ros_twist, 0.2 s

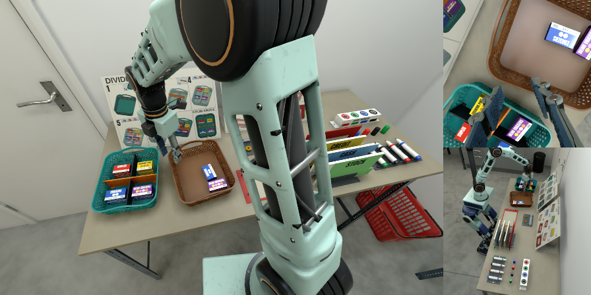R 424 269 113, 0 0 -100, -59 -81 0, 49. Base. Camera -2 128 615, 66 -6 -75, -9 -100 0

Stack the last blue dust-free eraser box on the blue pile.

twist: {linear: {x: -0.027, y: -0.153, z: 0.004}, angular: {x: 0.03, y: 0.01, z: 1.18}}
gripper: {position: 0.049}
cmd_vel: {linear: {x: 0.000, y: 0.000}, angular: {z: 0.00}}
